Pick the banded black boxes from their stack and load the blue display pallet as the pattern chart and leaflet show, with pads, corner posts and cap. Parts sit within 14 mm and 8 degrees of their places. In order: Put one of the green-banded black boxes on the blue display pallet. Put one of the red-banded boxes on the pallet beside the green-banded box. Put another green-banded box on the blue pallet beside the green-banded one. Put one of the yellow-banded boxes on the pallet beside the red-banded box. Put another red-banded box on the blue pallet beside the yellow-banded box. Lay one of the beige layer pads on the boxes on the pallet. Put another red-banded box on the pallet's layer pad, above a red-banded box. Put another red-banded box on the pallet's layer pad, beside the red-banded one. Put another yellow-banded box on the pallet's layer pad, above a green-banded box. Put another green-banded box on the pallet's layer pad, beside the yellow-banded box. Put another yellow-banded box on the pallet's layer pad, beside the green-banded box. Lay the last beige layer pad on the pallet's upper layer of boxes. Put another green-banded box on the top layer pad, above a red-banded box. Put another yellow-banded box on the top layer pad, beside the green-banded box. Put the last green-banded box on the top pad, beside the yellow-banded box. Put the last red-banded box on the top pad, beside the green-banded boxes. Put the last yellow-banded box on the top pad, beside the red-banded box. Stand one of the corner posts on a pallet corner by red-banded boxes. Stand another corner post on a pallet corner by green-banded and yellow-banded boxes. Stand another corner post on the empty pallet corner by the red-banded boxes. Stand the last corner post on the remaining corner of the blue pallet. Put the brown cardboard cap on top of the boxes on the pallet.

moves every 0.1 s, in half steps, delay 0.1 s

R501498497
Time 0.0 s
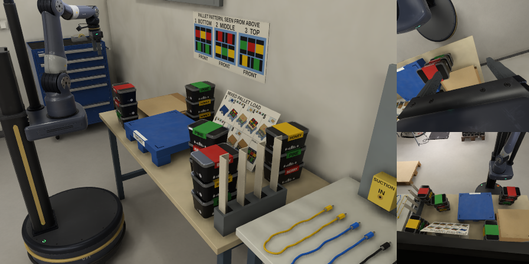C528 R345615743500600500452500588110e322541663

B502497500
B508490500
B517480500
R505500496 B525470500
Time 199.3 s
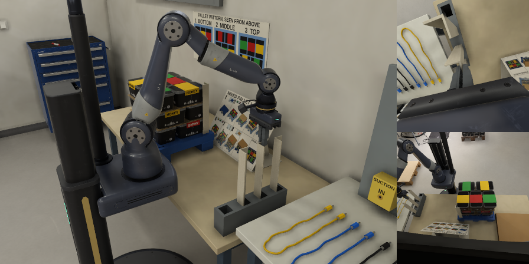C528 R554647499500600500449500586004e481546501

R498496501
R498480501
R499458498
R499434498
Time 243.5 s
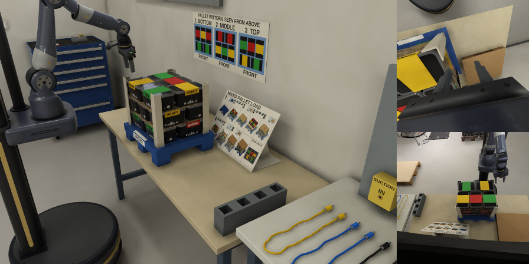C528 R406626680505597525441482579061e343528621

R509570604544524501500
R509576596539532505500
R509584589534540508500
R513590582529548512500
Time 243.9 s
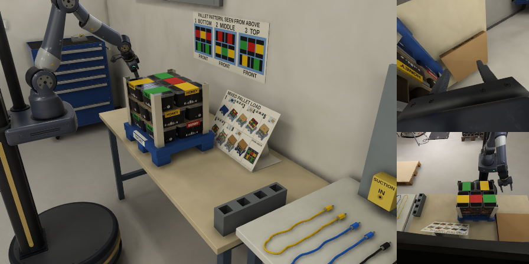C528 R408639699510587549454460579066e352533630

R514588573523550512500
R513592567518554511500
R513586561512552511500
R512568546509544508500
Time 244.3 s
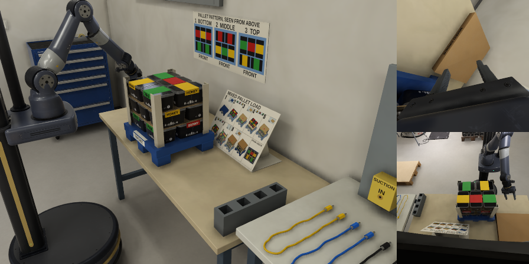C528 R411661717524579557493443582066e361545646

R511548536508534504500
R507548529504534505500
R505558528500536508500
R503562530501538510500
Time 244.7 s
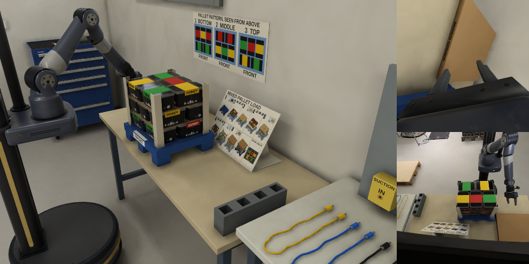C528 R413674725536578551518441578066e364555658

R506560534503540510500
R504564534502544512500
R498572534498546515500
R494576533497546518500
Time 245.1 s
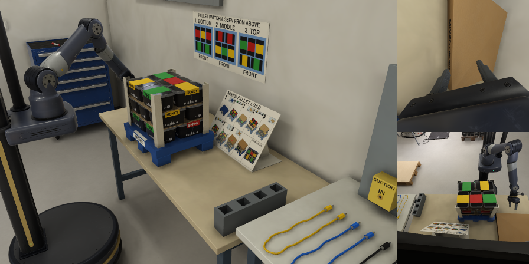C528 R414687732542581541543443570066e363568669

R493568531500542519500
R491556526501536516500
R493540517502526514500
R495524510502516508500
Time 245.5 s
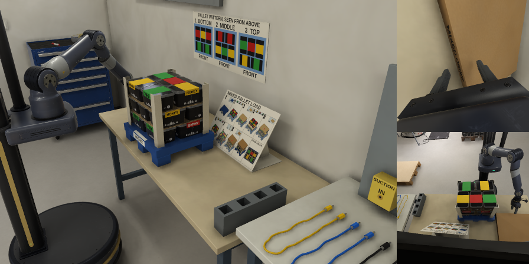C528 R412703739541588525572452551066e362584679

R497508503501506504500
hold
hold
hold
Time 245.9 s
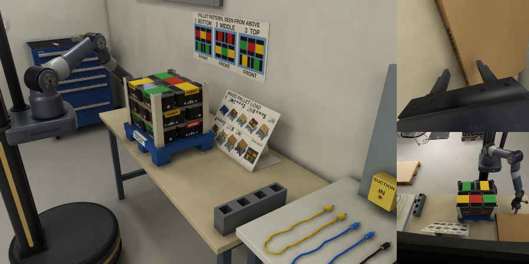C528 R412705740540589523575454547066e362587680

R501514502
R499530504
R501536504
R503532503
R504524501
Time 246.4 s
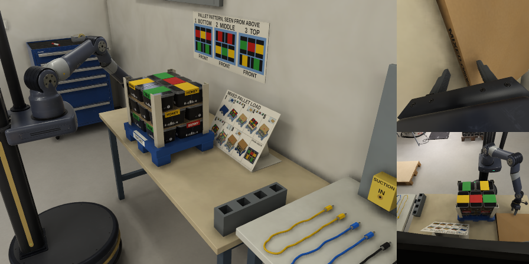C528 R412711741540589523575454547066e363593681

R499514498
R489508491
R478508484
R463506474
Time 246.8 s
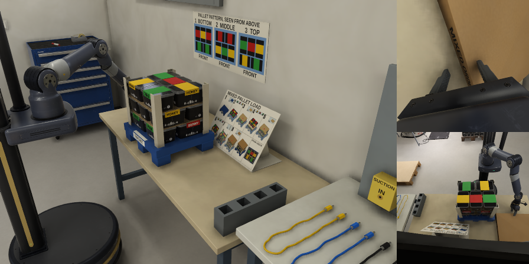C528 R412714742541588524575453547067e363595682

R452506467
R444506461
R439508458
R436508457
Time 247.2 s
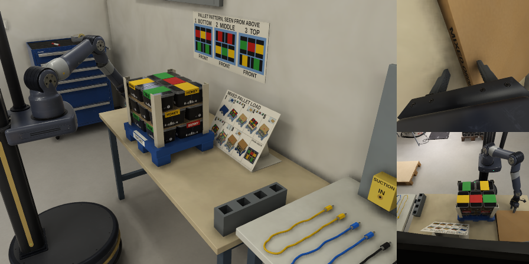C528 R404714737541588524574452547067e359590682

R436508455
R435508453
R436508455
R436508455
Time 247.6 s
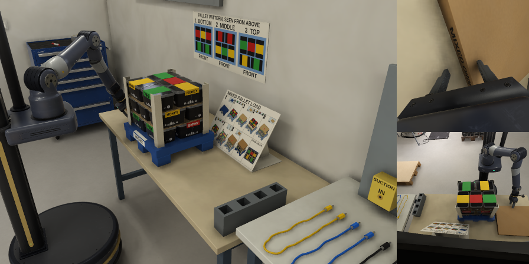C528 R391714729542588525574452547068e353584683

R438508455
R435508453
R435508453
R438508455
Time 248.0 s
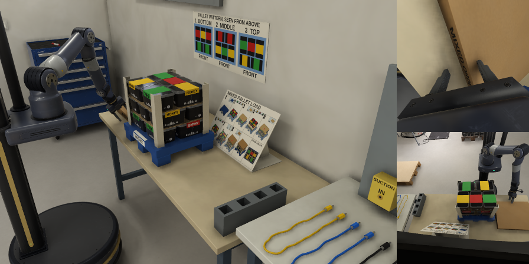C528 R379713721542587525574451546067e346581684

R438508455
R438508455
R436508455
R438508456
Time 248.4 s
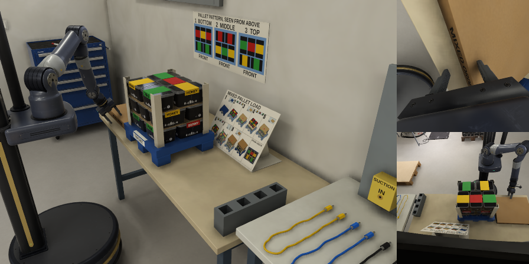C528 R366713713542587525574451546068e338578686

R441508458
R443508459
R449508464
R461508470
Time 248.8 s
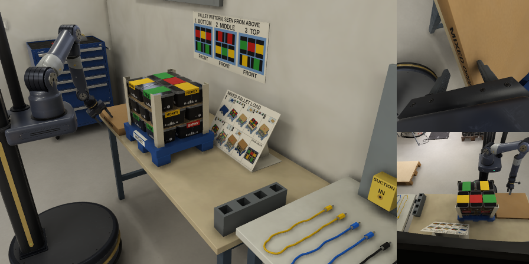C528 R354713706542587525574451546068e328577687

R472508477
R484500484498500501500
R493492492503500495500
R496488495511500482500
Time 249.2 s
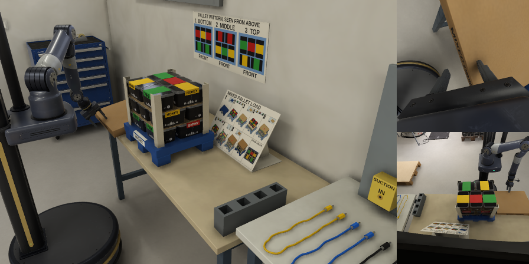C528 R347713702543587525574451546066e323578688

R496490495520500469500
R497496497523500461500
R500500500524500463500
R499502498516500476500
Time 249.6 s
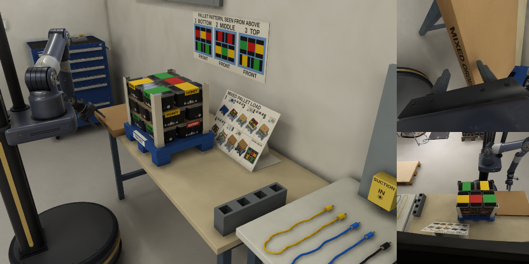C528 R347712701556576533564435541066e312584690

hold
hold
hold
hold
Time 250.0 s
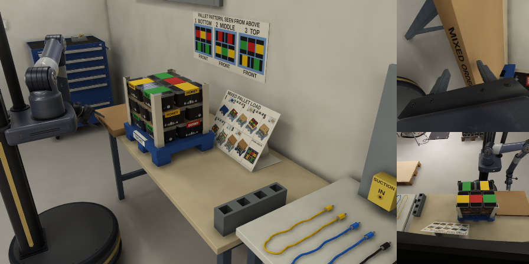C528 R347712701566564540554423534066e306591691

hold
R502500499
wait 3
R506504505508500487500
R509508510518498471500
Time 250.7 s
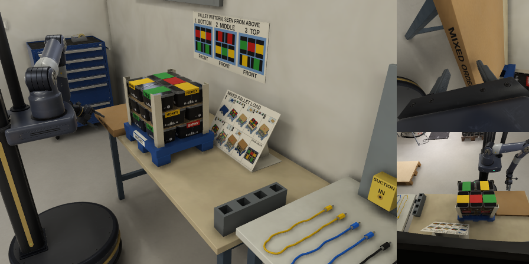C528 R347712701565564540554423534066e306591691

R511510509525498459500
R513510507529500453500
R514510506531500451500
R515506508529500453500
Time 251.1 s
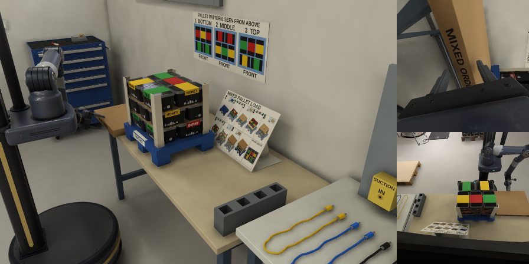C528 R349714704579536549530407520066e299610693

R514504506525500461500
R512500505518500471490
R507500502510500484500
hold
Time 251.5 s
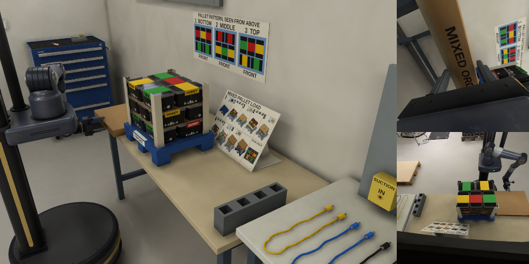C528 R352715705585503553502400502066e298631691

hold
R500498500500498500460
R502498499500500500460
R502502499500500500460
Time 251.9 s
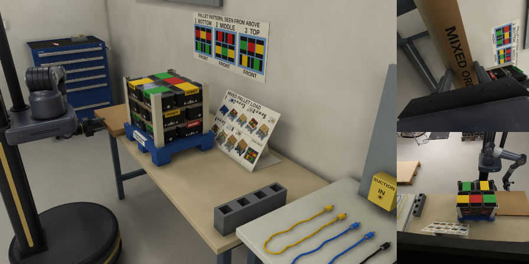C528 R352715706585500553499400501052e298632691

R502506499501500502490
R502502499499500503490
R502492499499500503490
R502476499
